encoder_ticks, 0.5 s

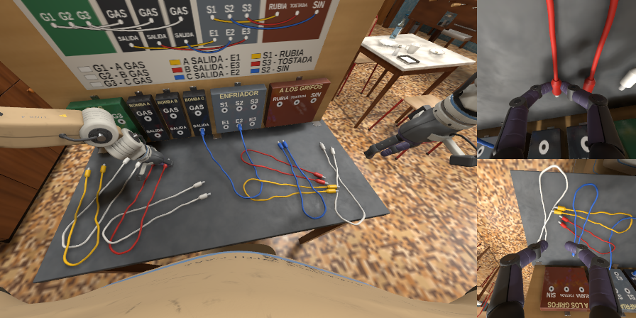R joints 140 61 -122 128 -79 15 53, 344 -367 241, 20 3 -98, -17 99 0, 27, tips 0 -22 146, 0 22 146. L joints 92 42 -122 98 -44 -18 43, 463 305 15, 34 -5 -94, 15 99 1, 10, tips 0 14 145, 0 -13 146. Torso joints 528. Base. Head 0 54. Camera 92 -1 568, 58 0 -81, 0 -100 0
3646,2747,655,3501,1149,2222,2656,27,0,-22,146,0,22,146,3090,2528,662,3158,1545,1843,2539,10,0,14,145,0,-13,146,528,0,0,2048,2047,2663

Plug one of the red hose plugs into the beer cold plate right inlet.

3648,2749,655,3504,1148,2223,2657,27,0,-22,146,0,22,146,3118,2528,679,3190,1495,1842,2594,0,0,-13,131,0,25,121,528,0,0,2048,2046,2662
